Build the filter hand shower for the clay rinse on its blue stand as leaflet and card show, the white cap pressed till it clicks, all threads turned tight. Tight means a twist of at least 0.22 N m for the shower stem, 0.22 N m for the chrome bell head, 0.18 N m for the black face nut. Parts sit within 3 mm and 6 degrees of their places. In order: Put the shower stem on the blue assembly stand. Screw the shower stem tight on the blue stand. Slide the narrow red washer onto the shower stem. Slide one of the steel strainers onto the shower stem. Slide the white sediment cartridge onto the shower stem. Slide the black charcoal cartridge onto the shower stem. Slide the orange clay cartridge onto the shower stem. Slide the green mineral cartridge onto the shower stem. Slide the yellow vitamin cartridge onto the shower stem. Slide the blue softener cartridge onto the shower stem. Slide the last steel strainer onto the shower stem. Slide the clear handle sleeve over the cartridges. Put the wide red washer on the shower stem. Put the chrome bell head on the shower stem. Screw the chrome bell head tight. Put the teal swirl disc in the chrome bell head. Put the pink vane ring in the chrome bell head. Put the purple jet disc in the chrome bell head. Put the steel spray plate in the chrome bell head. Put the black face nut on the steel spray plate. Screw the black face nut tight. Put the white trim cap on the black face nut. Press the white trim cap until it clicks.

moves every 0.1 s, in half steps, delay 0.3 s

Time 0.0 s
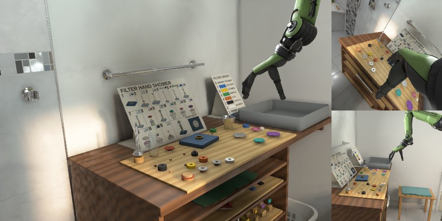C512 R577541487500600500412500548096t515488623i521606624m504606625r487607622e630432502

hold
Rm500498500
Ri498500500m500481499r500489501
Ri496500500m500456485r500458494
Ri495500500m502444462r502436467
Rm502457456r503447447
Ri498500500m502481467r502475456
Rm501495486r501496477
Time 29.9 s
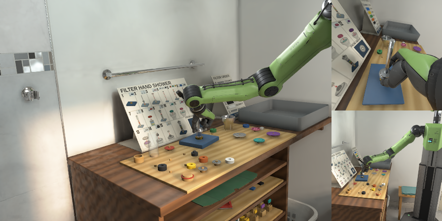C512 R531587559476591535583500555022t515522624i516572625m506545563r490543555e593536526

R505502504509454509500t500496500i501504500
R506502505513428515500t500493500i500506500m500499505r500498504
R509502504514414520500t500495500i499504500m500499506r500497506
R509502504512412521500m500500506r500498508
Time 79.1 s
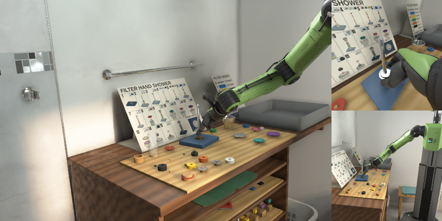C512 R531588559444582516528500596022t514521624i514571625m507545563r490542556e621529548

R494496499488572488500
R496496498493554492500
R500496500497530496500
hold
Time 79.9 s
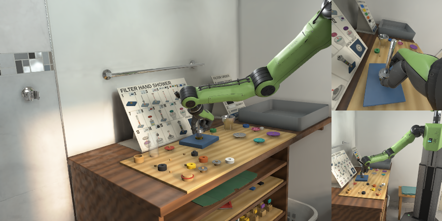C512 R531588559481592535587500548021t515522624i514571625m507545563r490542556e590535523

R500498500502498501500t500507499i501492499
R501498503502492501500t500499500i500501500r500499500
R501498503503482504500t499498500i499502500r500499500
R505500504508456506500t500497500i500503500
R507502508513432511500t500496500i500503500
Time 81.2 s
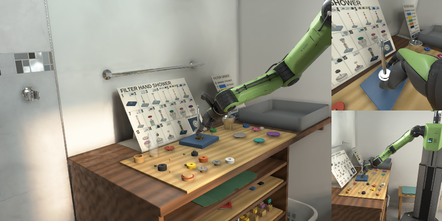C512 R531588560442581512520499598033t515514624i515580626m507543572r490540563e621528549

R496498505508426479500
R492498503511424477500
R493498501512432479500
R496498500510448485500
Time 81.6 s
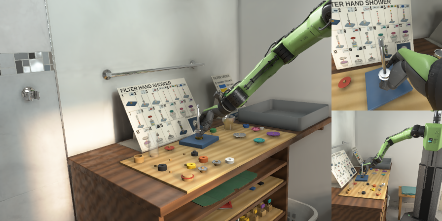C512 R531588560446582483468499595033t515513624i515580626m506544574r490540565e622506562

R499498502506470492500
R499498502
hold
hold
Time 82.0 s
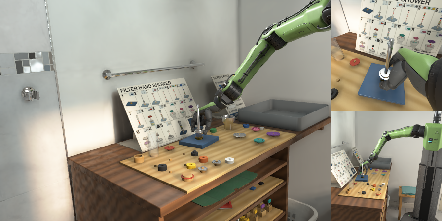C512 R531588560470590469428500570033t515513624i515580626m506544574r490540566e614493564

Rt500504500i500495500
Rt500505500
Rt500505500i500495499
Rt500504500i500494499
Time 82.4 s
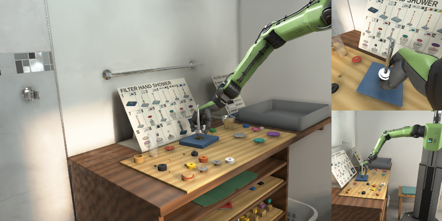C512 R531588560473591469425500566033t515513624i515580626m506544574r490540566e613492564

Rt500504500i500494500
Rt500504500i500496500
Rt500501500i500499500
Rt500510498i501490498m500500499r500500499
Rt501521495i502479494m500500497r500500497
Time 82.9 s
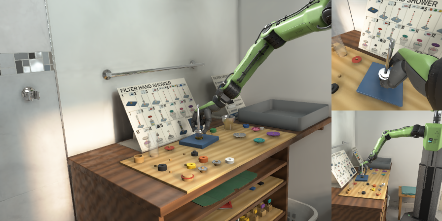C512 R531588560473591469425500566024t515519624i515573626m506544574r490540566e613492564

Rt502528492i503472491
Ri504473491m500500497r500500497
R503500499499508502500t503528492i505472491m500500497r500500497
R503500499496520505500m500500497
R504500497489544513500i503472491m500500497r500500497
R506500496486566520500m500500497r500501497
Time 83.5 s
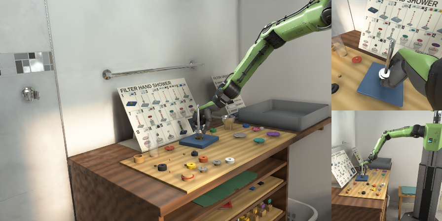C512 R531588560473591469425500566021t515521624i515571625m506544571r490540563e613492564

R509500495488578525500
R507502495491578522500m500500497r500501497
R504502491497576516500
R502500492499574506500
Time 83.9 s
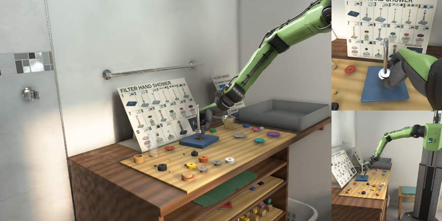C512 R531588560453585475453500588021t514521624i516571625m506544567r490541559e617497564

R497498492501572498500t503529491m500501498r500501499
R496496494498574490500
R495496496495578482500
R492496498491582478500t508527492
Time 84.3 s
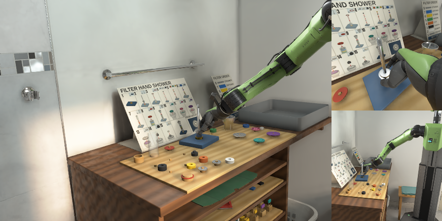C512 R531588559439580503506500600021t514522624i516572625m506544564r490542556e624520555

R490498502488584479500
R490498502486582482500t513526493
R496498500488572488500
R500498500492556494500
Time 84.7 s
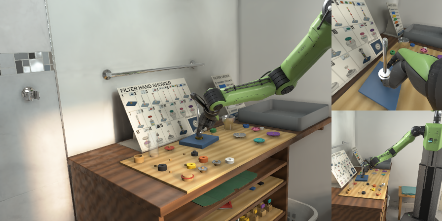C512 R531588558459587528558501582020t509524623i516573626m506545563r490543556e610537537

R501496503496532498500t514525493
R499498506500512500500
hold
hold
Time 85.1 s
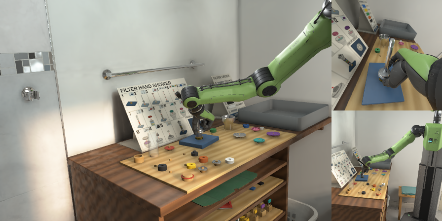C512 R531588558481592535588500548019t509524623i516573626m506545563r490543556e590535523

Rt507512497i501485496
Rt500501500i500501500
R497498512t500499500i500502500
Rt501497500i501503500
Rt502496500i501503500
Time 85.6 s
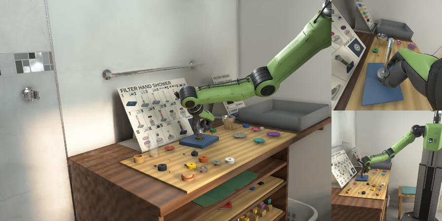C512 R531588557482592535588500547019t511525623i515572625m506545563r490543556e589535522

Rt503491500i501506500m500499503r500499502
Rt504491501i500506500m500500506r500499505
Rt503494501i499502500m500500506r500497506
Rm500500506r500498506
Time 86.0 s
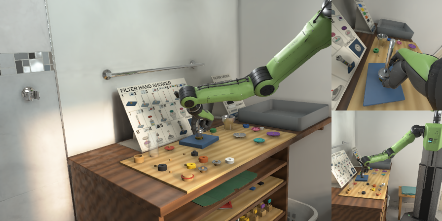C512 R530588558482592535589500546024t510521623i515576625m506545563r490543556e588534523

Rm500499505r500499505
Rt501501500m500499504r500500504
Rm500500503
hold
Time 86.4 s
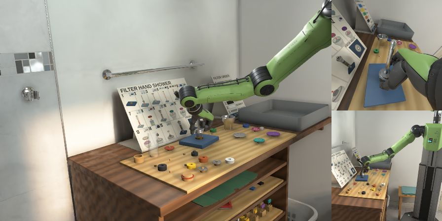C512 R531588559481592536589500546034t514513624i515580625m506544569r490540562e588534523

hold
R501500498502492501500
R502500501504478502500
R505500503508452506500
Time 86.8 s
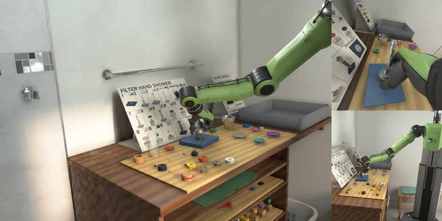C512 R531588559481592536589500546033t515514624i515580625m506544574r490540566e588534523

R507500504513430511500
R510502503514426513500
R508502502511436514500
R503502499506460510500
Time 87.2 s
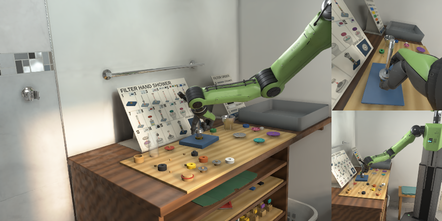C512 R530588559474590534580500561033t515514624i515580625m506544574r490540566e595536527

hold
hold
R499502497500500500500
hold
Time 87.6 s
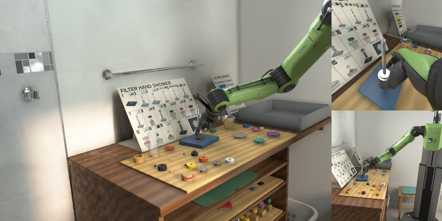C512 R531588559452584524545500589033t515514624i515580625m506544574r490540566e613535540

Rt500502500i500497500
Rt500505500i500495500
Ri500495500
Rt500505500i500495500
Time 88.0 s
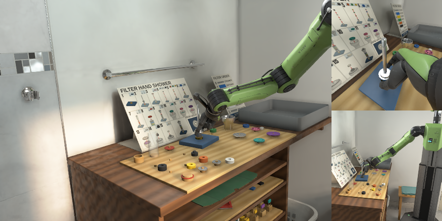C512 R531588559452584524545500590033t515514624i515580625m506544574r490540566e613535540

R500498500t500504500i500494500
Rt500504500i500494500
Rt500502500i500497500
Rt501513497i502487497m500500498r500501498
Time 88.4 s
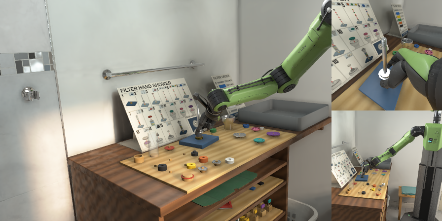C512 R531588559452584524545500589025t515519625i515574626m506544574r490540566e613535540

Rt502524494i503477493m500500497r500500497
R500500500t503529492i504472491m500500497
Rm500500497r500500497
R500498500500504500500t503530491i505472491m500500497r500500497
R498498499499508497500m500500497
R496498498496520494500m500500497r500500497
R494498499495534491500
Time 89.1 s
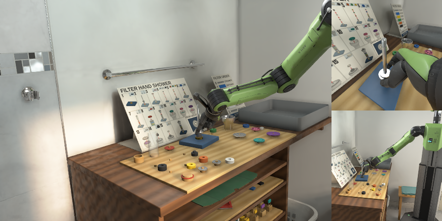C512 R531588559452584524545500589022t515521624i515571625m506544571r490540563e613535540

R494498499494538490500m500500497r500501497
R496498498495532493500
R500498500497520496500t508527492m500500497r500501498
R502498501499508497500
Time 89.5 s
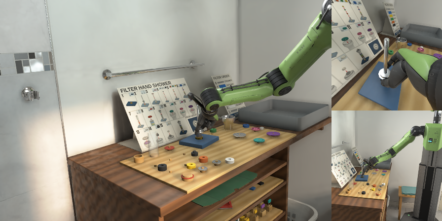C512 R531588559461587529560500580021t512522624i518572626m506544567r490540559e608537535

Rt511526492i500470489m500501498r500501499
hold
hold
R502500501500508500500t512527492r500501499
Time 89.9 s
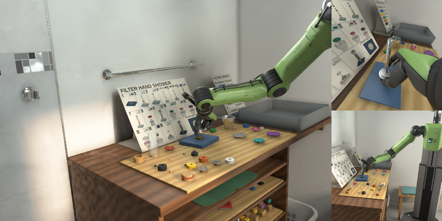C512 R531588559466589531568500573020t510523623i519572626m506544564r490541557e602538531

R500500500499516497500
R498498499495526496500
R498498499495534496500
R495500502496528498500t512528492i504472491
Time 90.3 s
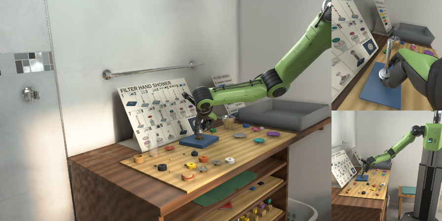C512 R531588559467589532570500571021t511522624i516572626m506545563r490543556e601537531

R496500503498514499500
hold
hold
R496500505t513524494i504476493
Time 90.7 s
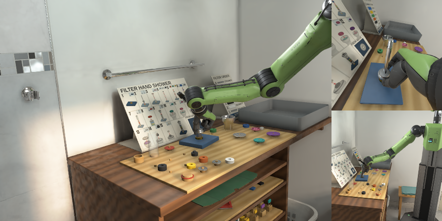C512 R531588558476591534581500558020t511523624i514571625m506545563r490543555e594536526

Rt505510498i501490498
Rt500499500i500501500
Rt500498500i500502500
Rt501496500i500502500
Rt501496500i500503500
Rt503492501i500507500m500499504r500499504
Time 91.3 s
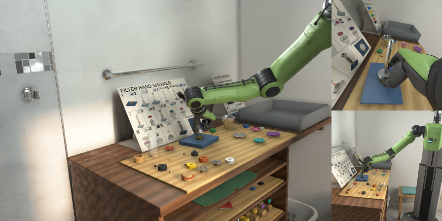C512 R531588558476591534582500557021t510522623i514573625m506545563r490543555e594536526

Rt504494501i501506500m500498507r500499505
Ri501503500m500499509r500499506
Rt503499500r500499506
Rt501500500m500501504r500499505
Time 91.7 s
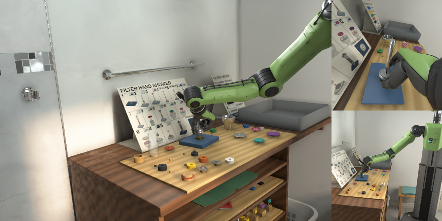C512 R531588559476591534582500557028t511517624i514577626m506545564r490543556e593536526

Rm500500502r500499504
Rm500500502r500499502
hold
hold
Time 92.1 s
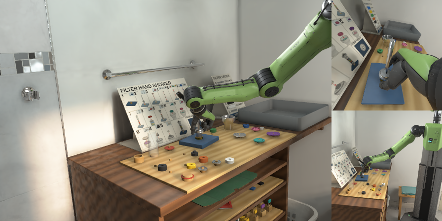C512 R531588559476591534582500557033t515513624i515580626m506544572r490541564e593536526

hold
R502500501502492501500t500498500i500502500
R502500501504482502500
R504500502505470504500
R504500502506462505500
R505502503507456508500
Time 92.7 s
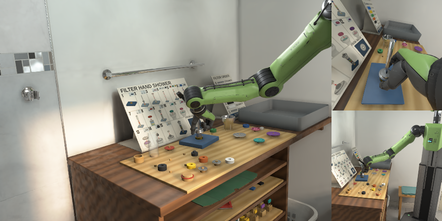C512 R531588559475591534581500558034t515513624i515580626m506544574r490540566e594536526

R508500497508458511500
R523494476505472507500
R537486456503484504500
R533486447500478500500
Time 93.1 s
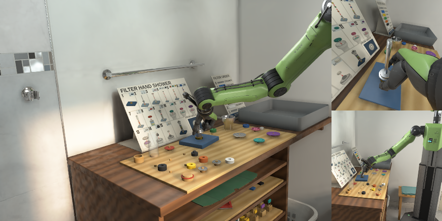C512 R531588559464588530564500577036t514512624i515582626m506544574r490540566e604537533

R524490447498464499500
R515494452498456499500
R508496457499452497500
R501496458499452497500
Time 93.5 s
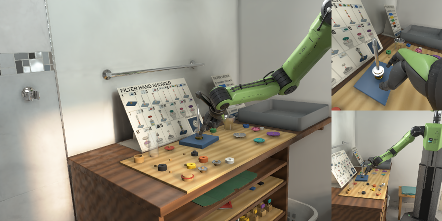C512 R536586553456586526551500586036t514512624i515582626m506544574r490540566e615537539

R498498459499452497500
R494498457499452497500
R493498454499452497500
R492498449499454497500
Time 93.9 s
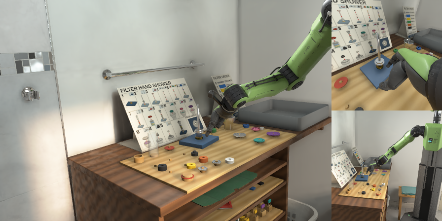C512 R538584542451587509517500599036t514512624i515582626m506544574r490540566e623533545

R488498443499454497500
R482498433499454497500
R477500424502454496500
R473500418502458496500
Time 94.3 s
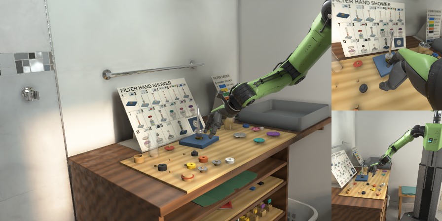C512 R537584533452587494487500599036t514512624i515582626m506544574r490540566e626529549

R472502417502462496500
R468502415502466496500
R464504414502468496500
R461504412502470496500
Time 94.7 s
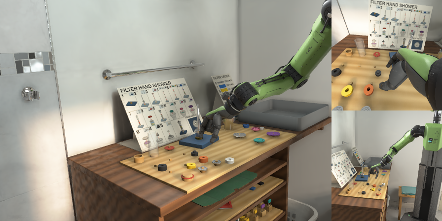C512 R533584517460589478453500588036t514512624i515582626m506544574r490540566e627534545

R460506409504470497500
R457506406504468497500
R455508405504468497500
R452508407504468497500
